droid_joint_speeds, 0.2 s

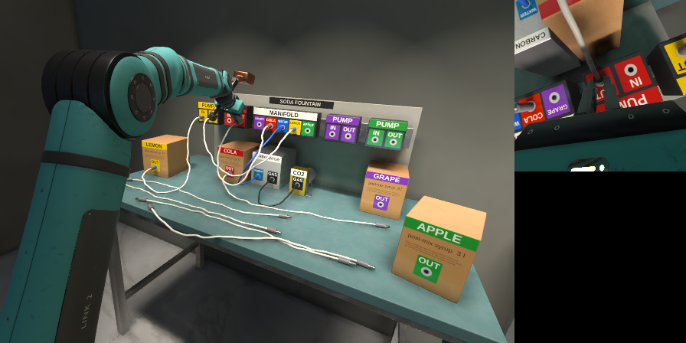R joints -8 22 70 -16 37 32, 1040 108 1062, 79 -6 -61, 18 97 15, 13. Base. Camera 8 -290 1198, 91 26 -31, 30 -95 6

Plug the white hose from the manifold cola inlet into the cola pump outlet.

[-0.12, 0.09, -0.13, -0.75, 0.29, 0.15, 1.00, 0.000, 0.000, 0.00]
